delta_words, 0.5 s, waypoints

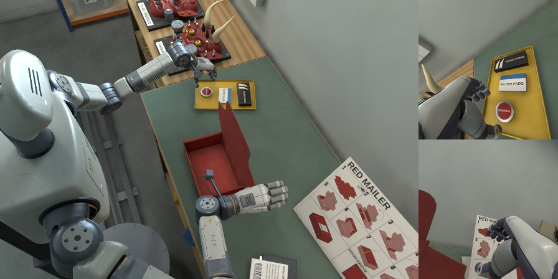R 192 958 426, 63 65 43, 73 -68 -5, 60, tips 15 9 125, 21 84 125, 4 85 125, -13 85 122, -27 87 109. L -15 1100 997, 0 100 0, -85 0 -53, 65, tips 15 -7 124, 21 -86 125, 4 -87 125, -12 -87 122, -27 -89 109. Camera 1181, 0 84 54, 100 0 0

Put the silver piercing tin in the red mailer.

R down 1 tipaway 0 open 1t500500500i500500500m500500500r500500500l500500500 L right 7 down 63 near 7 close 1t500500500i500501500m500501500l500499500
